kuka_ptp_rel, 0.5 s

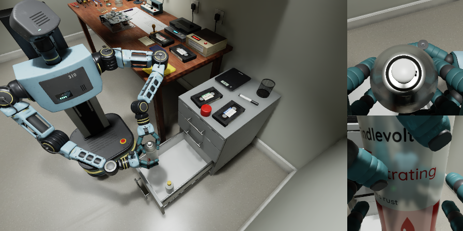R joints 31 -7 -40 49 107 -42 -10, 519 188 550, 22 97 -13, 98 -22 0, 89, tips 19 -52 131, 19 53 131, -19 53 131, -19 -52 131. L joints 80 64 -100 123 -137 51 -33, 516 184 617, 60 -20 -77, -32 -95 0, 52, tips 19 33 130, 19 -35 131, -19 -35 131, -19 33 131. Torso joints 405. Camera 942 22 1415, -51 38 -77, 60 80 -1

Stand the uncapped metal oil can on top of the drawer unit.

R: PTP_REL {A1 -6.62, A2 12.10, A3 0.13, A4 17.77, A5 -1.76, A6 -1.31, A7 8.12}
L: PTP_REL {A1 0.84, A2 5.90, A3 1.27, A4 3.39, A5 0.64, A6 2.98, A7 2.55}
L: GRIP(37.4)
